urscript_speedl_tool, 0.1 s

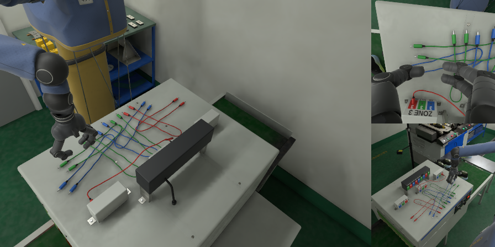R -334 793 549, -2 100 1, 65 1 76, 36, tips 0 -30 159, 15 29 160, -15 29 160. Base. Camera 887, 7 74 67, 100 -9 0

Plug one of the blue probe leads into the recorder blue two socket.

speedl(in_tool([-0.026, -0.011, 0.019, -0.03, 0.03, 0.00]), a=5)
rq_move(194)
set_thumb([0.000, 0.000, 0.000])
set_index([0.000, 0.000, 0.000])
set_middle([0.000, 0.000, 0.000])
set_base([0.000, 0.000, 0.00])
